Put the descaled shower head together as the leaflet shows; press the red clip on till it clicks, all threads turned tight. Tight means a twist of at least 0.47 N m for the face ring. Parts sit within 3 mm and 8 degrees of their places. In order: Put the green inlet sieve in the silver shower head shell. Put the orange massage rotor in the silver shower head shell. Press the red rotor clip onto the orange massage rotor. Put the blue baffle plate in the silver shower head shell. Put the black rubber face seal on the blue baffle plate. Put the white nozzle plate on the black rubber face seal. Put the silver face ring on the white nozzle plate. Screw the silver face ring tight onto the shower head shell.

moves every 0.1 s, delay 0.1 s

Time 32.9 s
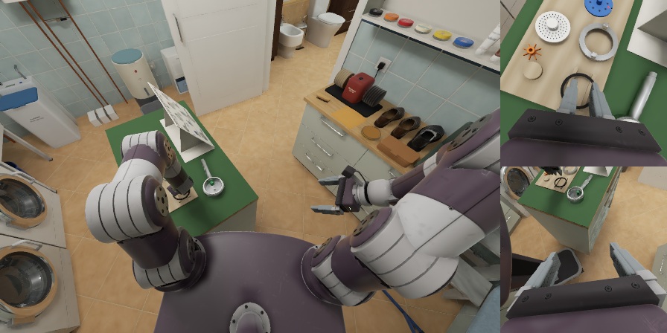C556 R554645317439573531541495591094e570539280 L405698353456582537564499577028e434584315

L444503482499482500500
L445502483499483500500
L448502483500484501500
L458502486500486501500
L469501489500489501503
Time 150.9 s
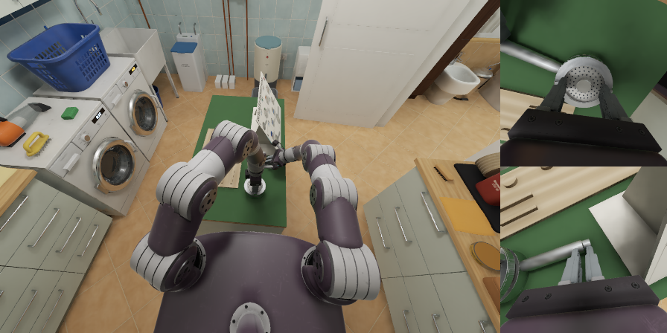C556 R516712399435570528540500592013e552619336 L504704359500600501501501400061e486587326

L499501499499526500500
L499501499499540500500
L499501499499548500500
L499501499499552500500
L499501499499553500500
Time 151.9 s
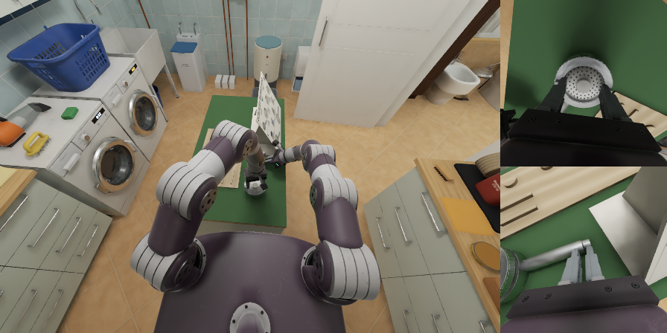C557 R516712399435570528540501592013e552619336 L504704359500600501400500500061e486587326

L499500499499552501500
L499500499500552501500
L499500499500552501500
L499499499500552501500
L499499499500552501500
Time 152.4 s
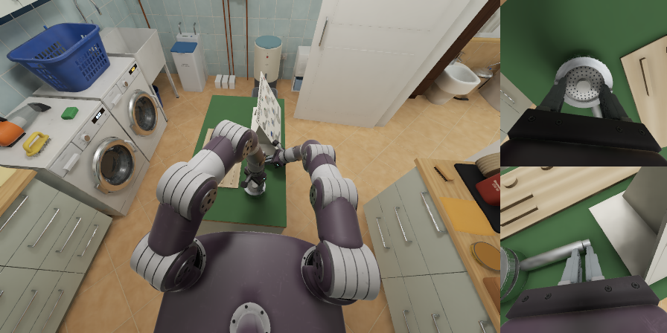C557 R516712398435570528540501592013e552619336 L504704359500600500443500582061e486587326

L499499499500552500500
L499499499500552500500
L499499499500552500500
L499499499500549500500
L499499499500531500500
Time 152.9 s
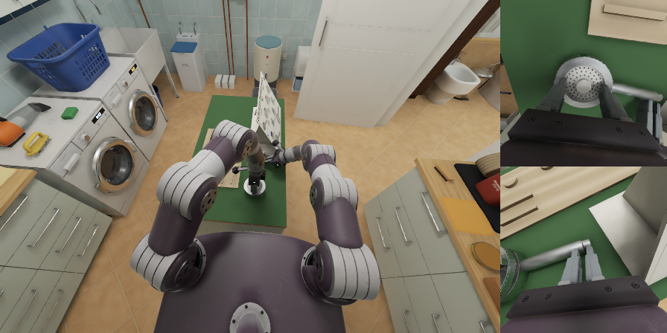C557 R516712398435570528540501592013e552619336 L504704358500600501534499594061e486587326

hold
hold
L499498500500500500490
hold
L499499499
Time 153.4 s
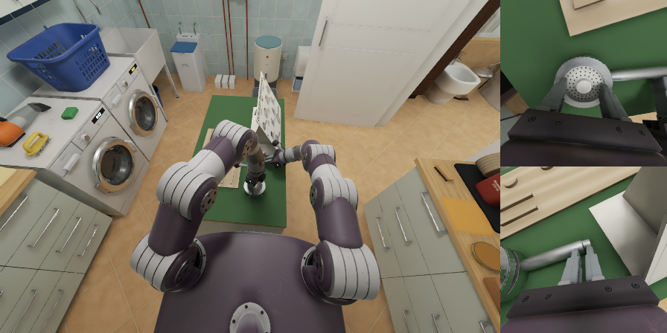C557 R516712398435570528540501592013e552619336 L504704359500600501551499586051e486587326

hold
hold
hold
L499499500500478500500
L499499500500456500500
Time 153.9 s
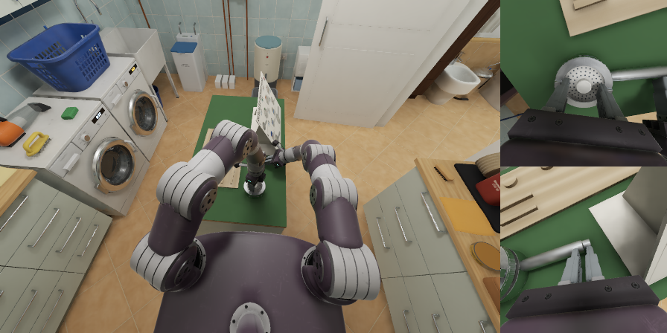C557 R516712398435570528540501592013e552619336 L504704358500600500540500591051e486587326

L500500499501447500500
L500500499501447501500
L499499499500447500500
L499499500500447500500
L499500499500446500500
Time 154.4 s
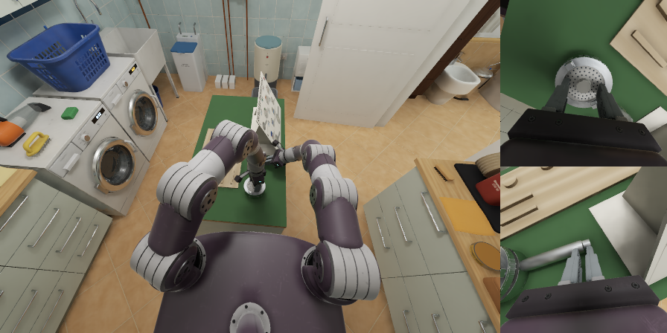C557 R516712398435570528540501592013e552619336 L504704358500600501447499585051e486587326

L499500499500447500500
L499500499500447500500
L499499500501446500500
L500499500501447500500
L500500499501447500500
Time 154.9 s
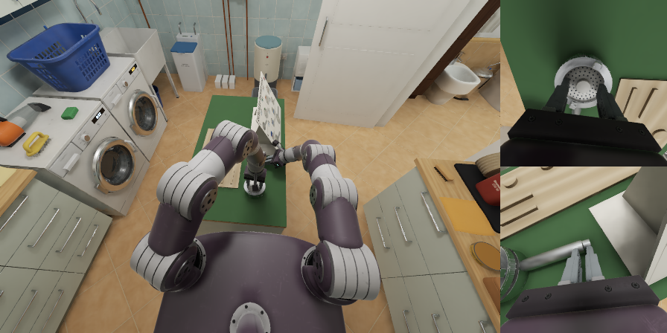C557 R516712398435570528540501592013e552619336 L504704359499600501400499502051e486587326

L499500499500447500500
L499500499500447499500
L499499499501447499500
L499499499501451500500
L500499500500469500500
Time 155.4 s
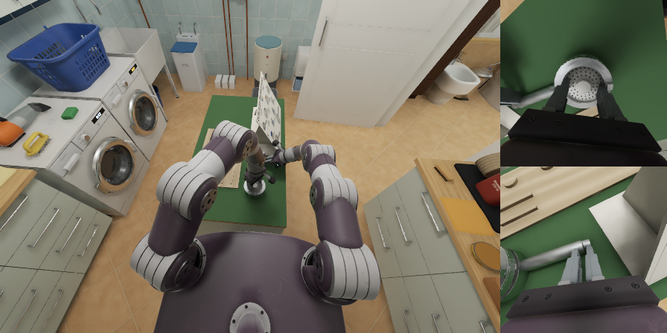C557 R516712398435570528540501592013e552619336 L503704358500600501441501419051e486587326

L500500500500488500521
hold
L499499499500503500500
L499499499500514500500
L499499499500527500500
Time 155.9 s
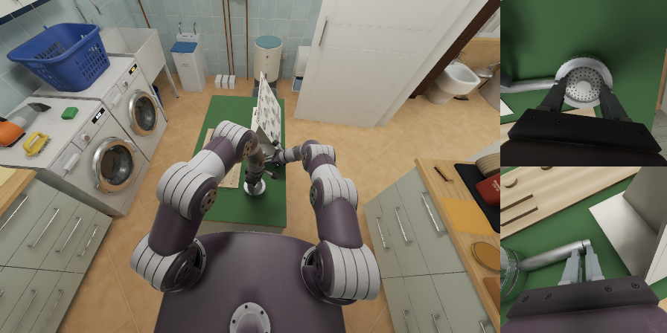C557 R516712398435570528540501592013e552619336 L504704358500600501443500418061e486587326

L499499499500541500500
L499499499500551500500
L499499499500555500500
L499499499500556500500
L499499499499557500500
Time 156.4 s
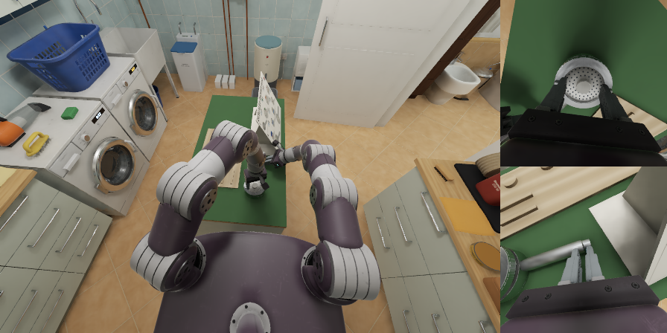C557 R516712398435570528540501592013e552619336 L504704358500600501400500493061e486587326

L499499499499556500500
L499499499500556500500
L500499499500556500500
L500499499500556500500
L499499499500556500500
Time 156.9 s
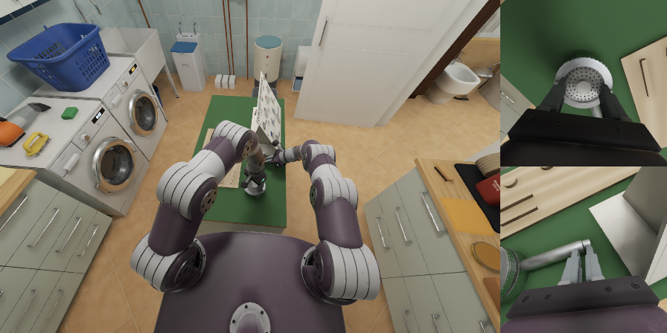C557 R516712398435570528540501592013e552619336 L504704358500600501444499583061e486587326

L499499499499556500500
L499499499499556500500
L499500499500557500500
L499500499500552500500
L499499499499533500500
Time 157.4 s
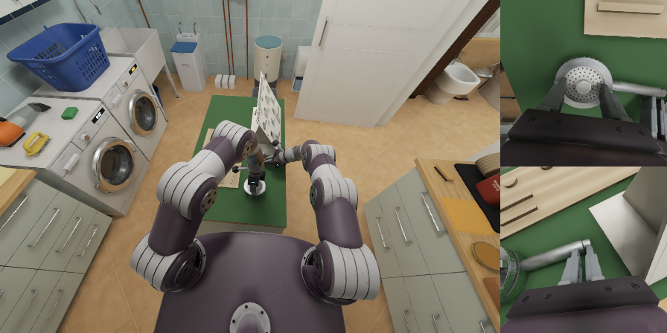C557 R516712398435570528540501592013e552619336 L504704359500600501541499591061e486587326

hold
L499499499500502501500
L500499499500500501490
hold
R499501498 L499500499500500500497
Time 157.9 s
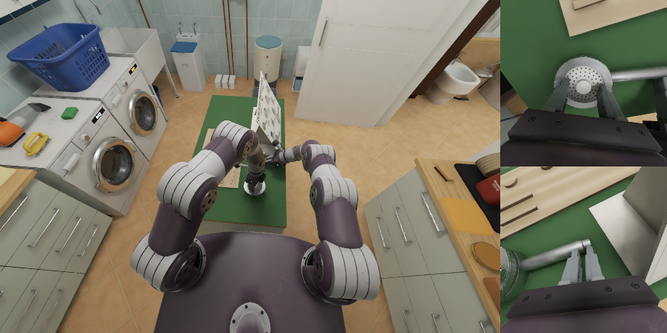C557 R516712398435570528540501592013e552619336 L504704358499600501551500586051e487587326

hold
L499499499
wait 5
L499500500
hold
hold
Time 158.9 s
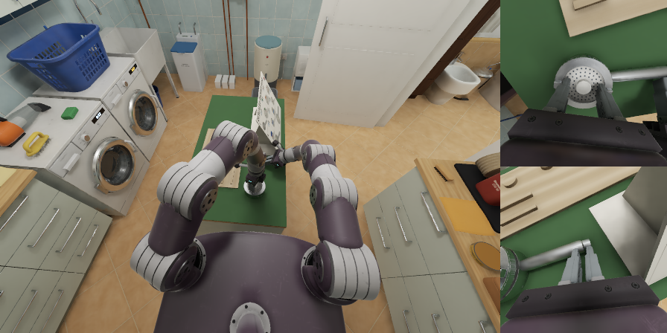C557 R516712398435570528540501592013e552619336 L503705359499600501551500586049e486587326

L499499499
hold
L499499499500496500500
L499499499500478500500
L499499499500458500500
L499499499500449500500
L500499500501448500500
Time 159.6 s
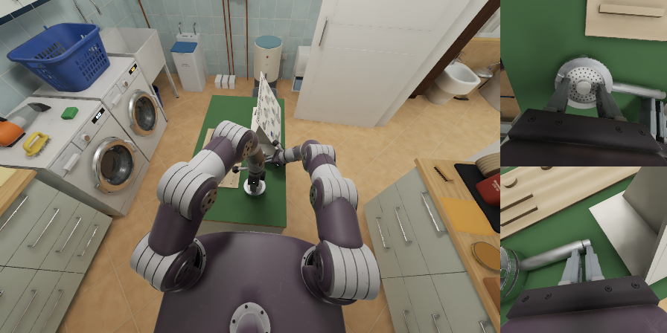C557 R516712398435570528540501592013e552619336 L503704358499600500502500600049e486587326

L500499500501447500500
L499499499500447500500
L499500499500447499500
L499500499501447500500
L499499499501448500500
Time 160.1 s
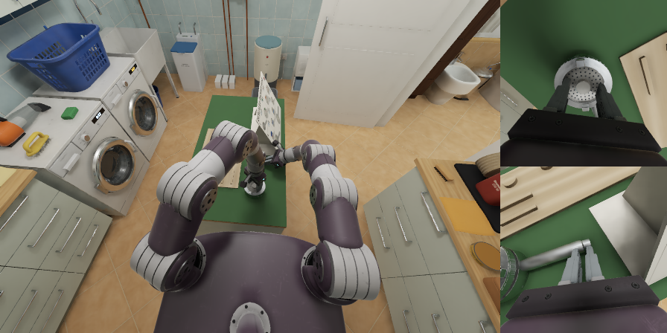C557 R516712398435570528540501592013e552619336 L503705358500600501418499557049e486587326

L500499499500448500500
L499499499500447500500
L499499499500446500500
L499499499501447500500
L500500500501447500500
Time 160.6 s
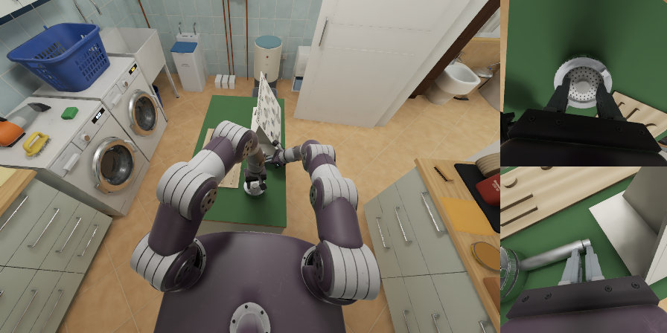C557 R516712398435570528540501592013e552619336 L503704358499600501407500464049e486587326

L500500500501447500500
L499499499500451500500
L499499499500469499500
L499499499501489499523
hold
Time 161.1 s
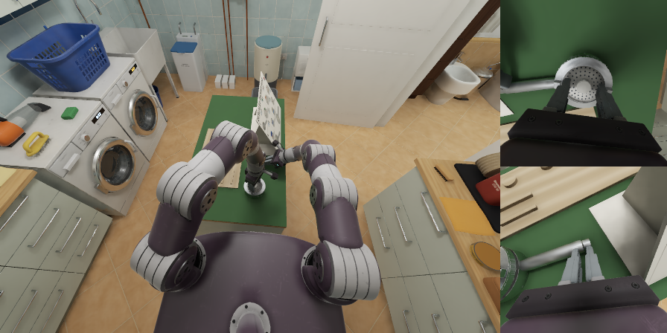C557 R516712398435570528540501592013e552619336 L503704358500600501450501414049e486587326

L500499499500503500500
L500499499499513500500
L499499499500526500500
L499499499500541500500
L499499499499551501500
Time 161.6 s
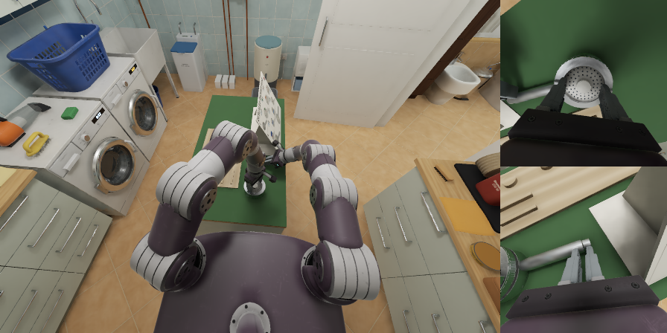C557 R516712398435570528540501592013e552619336 L503704359500600501422501437061e486587326

L499499499499556501500
L499500499499557500500
L499500499499556500500
L499499499500556500500
L499499499500556501500
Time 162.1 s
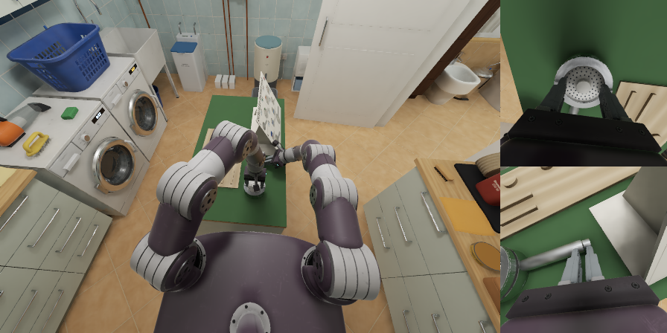C557 R516712398435570528540501592013e552619336 L503705359501600501406500535061e486587326

L499499499500556501500
L499499499500556500500
L499499499500556500500
L499499499500556501500
L499499499500556501500
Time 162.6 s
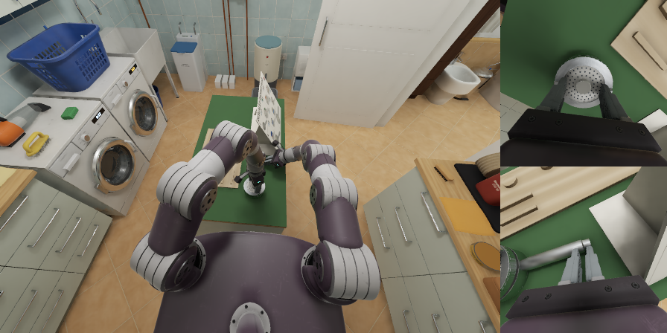C557 R516712398435570528540501592013e552619336 L503705358500600501482499598061e486587326

L499499499500556500500
L499499499500552500500
L499499500500533500500
hold
hold
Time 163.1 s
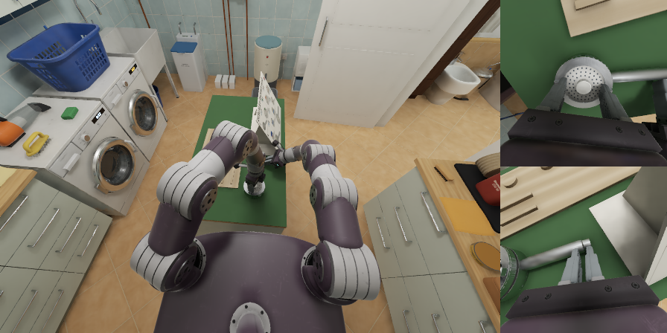C557 R516712398435570528540501592013e552619336 L503705358500600501551499586061e486587326

L500499500500500500490
hold
hold
hold
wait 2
L499499499500478500500
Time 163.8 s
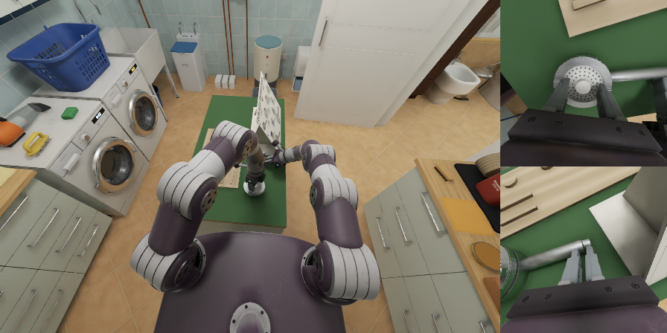C557 R516712398435570528540501592013e552619336 L503705359500600501551499586051e486587326

L499499499500456500500
L499499499500447500500
L499500499500446500500
L499500499500446500500
L499499499500446500500
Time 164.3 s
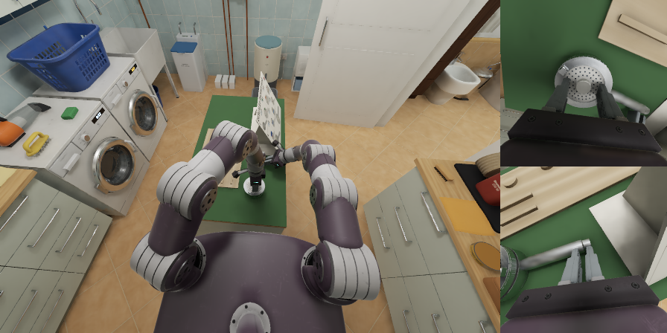C557 R516712398435570528540501592013e552619336 L503705359500600501472500596051e486587326

L499499499500447500500
L500499499500446500500
L500499499500446501500
L499499499501446501500
L499500499501447500500
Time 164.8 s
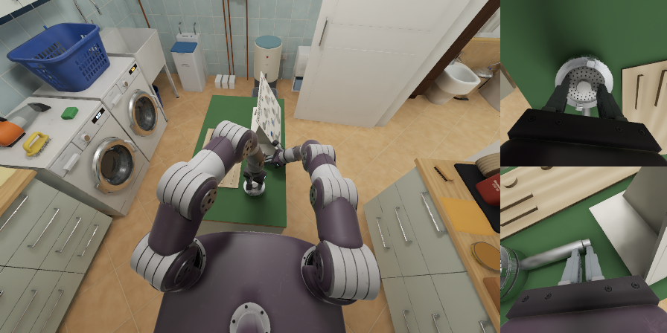C557 R516712398435570528540501592013e552619336 L503705358499600500404499529051e486587326

L499500499501447499500
L499499499500446500500
L499499499500446500500
L500499499501446500500
L500499499501450500500
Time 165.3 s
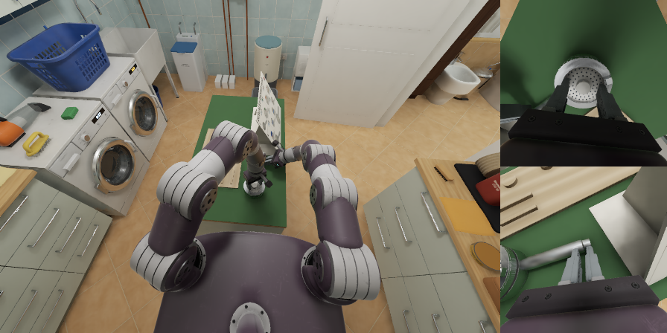C557 R516712398435570528540501592013e552619336 L503705358500600500423500436051e486587326

L499499499500469500500
L499499500500488500521
hold
L500500499500503499500
L500500499500514499500
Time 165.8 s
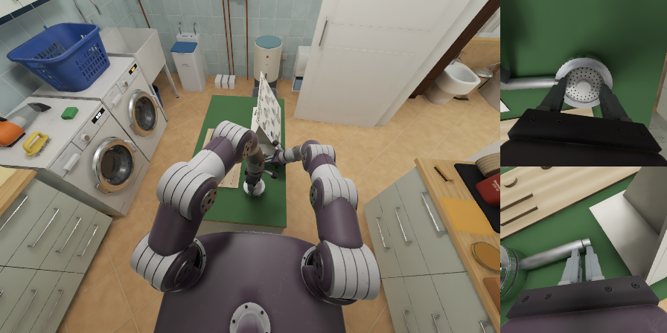C557 R516712398435570528540501592013e552619336 L503705358500600500453500412061e486587326

L500500499500527500500
L500500499500541500500
L499500499500551499500
L499500499500555500500
L499500499500556500500
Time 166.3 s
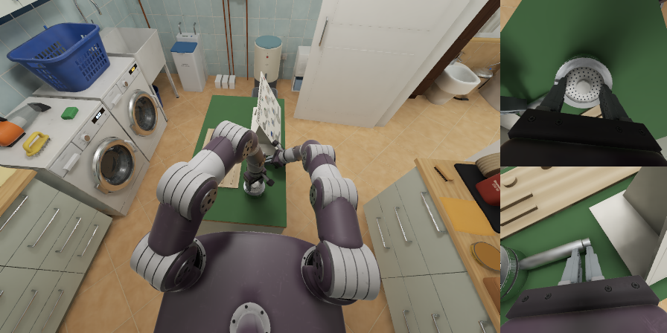C557 R516712398435570528540501592013e552619336 L503705358500600501408500460061e486587326

L500500499499557500500
L500500500499556500500
L500500500500556500500
L499500500500556500500
L500500500499556500500
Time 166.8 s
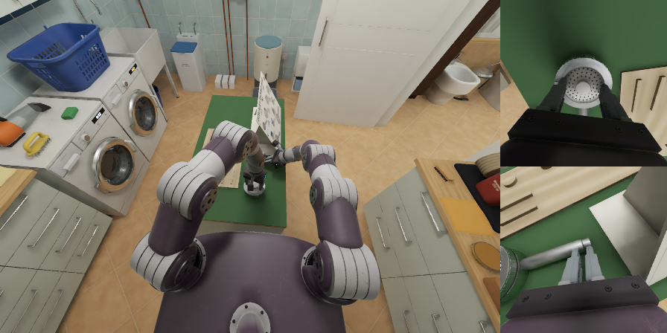C557 R516712398435571528540501592013e552619336 L503705358500600501419499559061e486587326

L500500499499556500500
L500500499500556500500
L499500499499556500500
L499499499499555500500
L499500499499552500500
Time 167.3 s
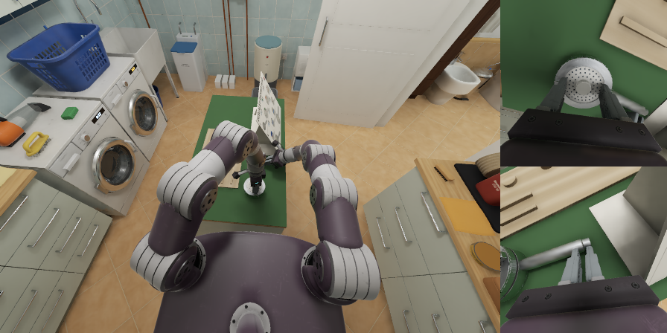C557 R516712398435571528540501592013e552619336 L503705358500600501510499600061e486587326

L500499499499533500500
L499499499499512500500
hold
L499499499499500500490
hold
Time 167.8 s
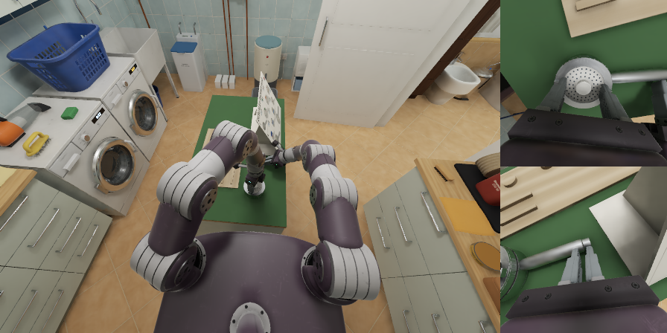C557 R516712398435570528540501592013e552619336 L503705358500600501548499588061e486587326

hold
hold
hold
hold
L500500499500478500500
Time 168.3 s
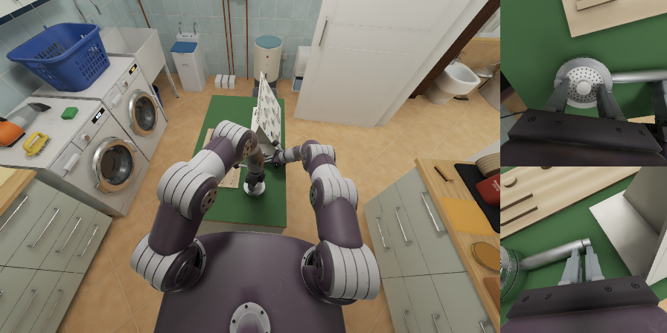C557 R516712398435570528540501592013e552619336 L503705358500600500548500588051e486587326

L500500499500457500500
L499499499501448500500
L499499499501447500500
L500499499500447500500
L500499499500448500500
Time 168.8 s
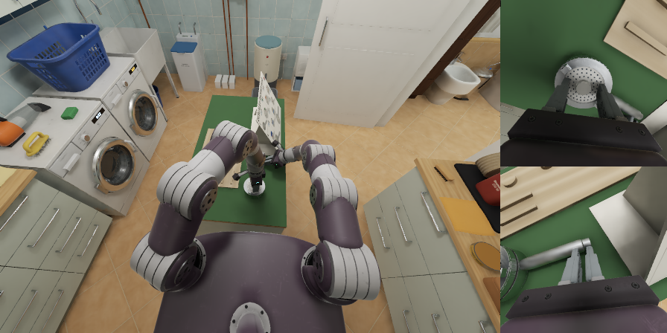C557 R516712398435570528540501592013e552619336 L503705358500600501462499592051e486587326

L499499499500447500500
L499499499500448500500
L499499499500448500500
L500499499501448500500
L500500499501447500500
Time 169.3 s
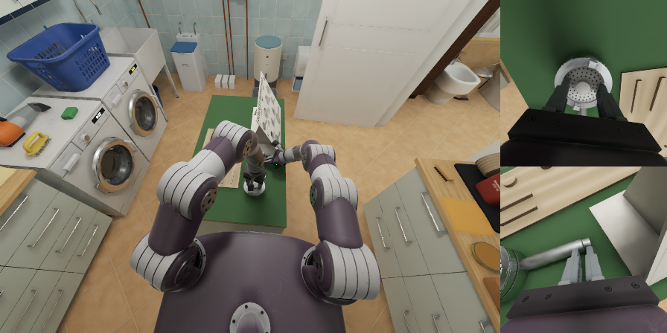C557 R516712398435570528540501592013e552619336 L503705358500600501402500521051e486587326

L499500499500448500500
L499499499500448500500
L499499500501447500500
L500499499501447500500
L500499499500452500500
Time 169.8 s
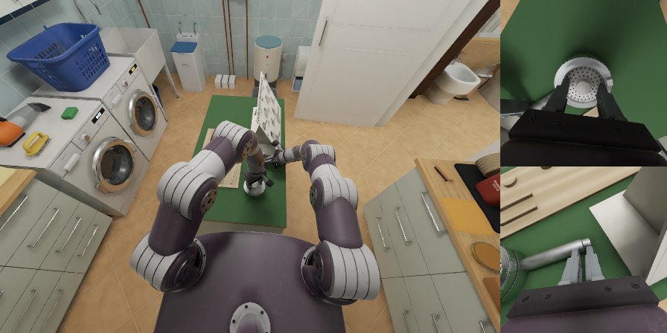C557 R516712398435570528540501592013e552619336 L503705358499600501428500431051e486588326

L499499499500470500500
L499499500501489500521
hold
L500499499500503499500
L500499499500513499500
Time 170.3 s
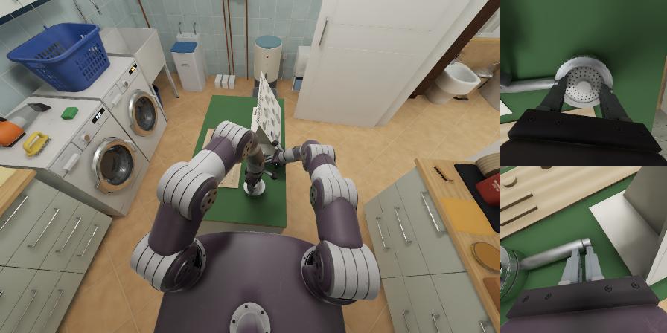C557 R516712398435570528540501592013e552619336 L503705358500600501448500415061e486588326

L500500499500526500500
L499500499500541500500
L499499499499551500500
L499499499499555500500
L500500499499556500500
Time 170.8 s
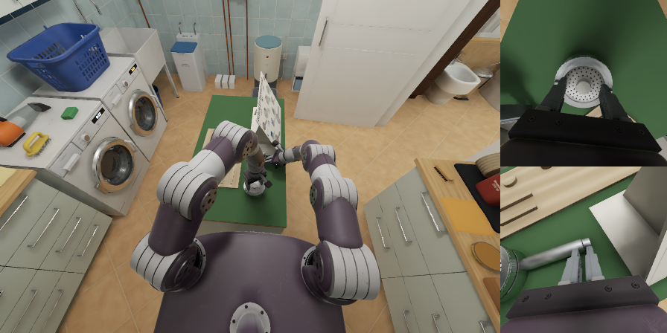C557 R516712398435570528540501592013e552619336 L503705358500600501404500473061e486588326

L499499499499557500500
L499499499500556500500
L499499499500556500500
L500499499499556500500
L500499499499556500500
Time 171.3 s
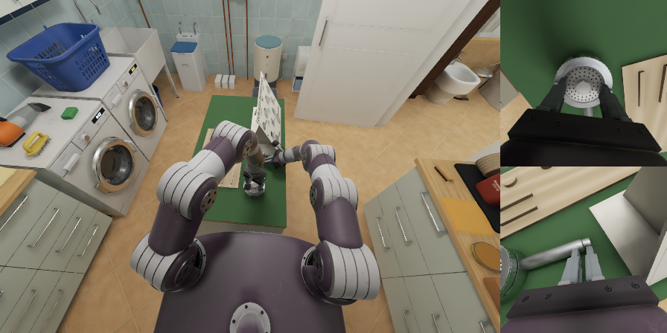C557 R516712398435571528540501592013e552619336 L503705358500600501428499570061e486588326

L499499499500556500500
L499500499500556500500
L499499499499556500500
L500499499499556500500
L499500499499551500500
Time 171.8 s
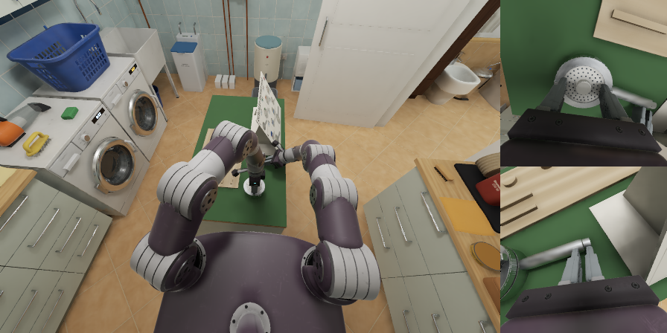C557 R516712398435571528540501592013e552619336 L503705358500600501524499597061e486588326

L499500499500533500500
hold
L500499499
L500499499499500500490
hold
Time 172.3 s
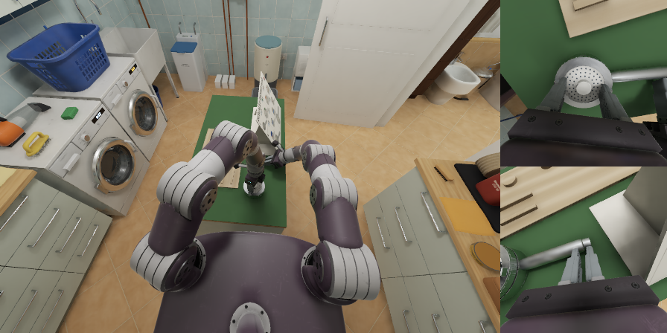C557 R516712398435571528540501592013e552619336 L503705358500600501551499586058e486587326

hold
hold
hold
hold
L499499499500478500500
L499499499501456501500
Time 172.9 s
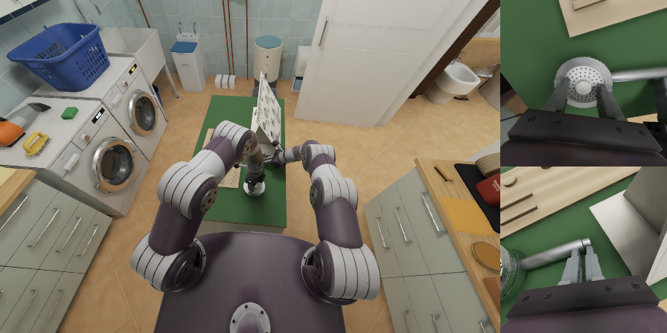C557 R516712398435571528540501592013e552619336 L503705358500600500541500591051e486588326

L499499499501447501500
L500500499500447500500
L500500499500446499500
L499499499501447500500
L499499499500447500500
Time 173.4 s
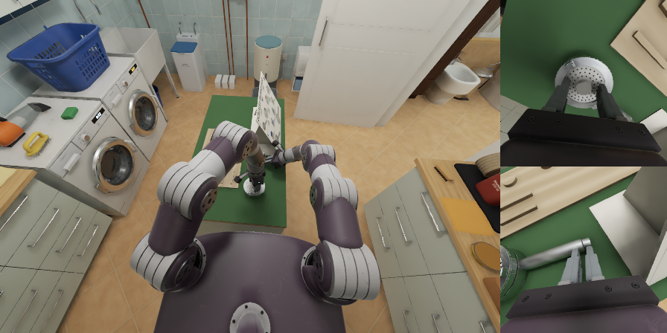C557 R516712398435571528540501592013e552619336 L503705358500600501447499585051e486588326

L499499499500447500500
L499499500500446500500
L500499500501447500500
L500499499501447500500
L499499499500447500500
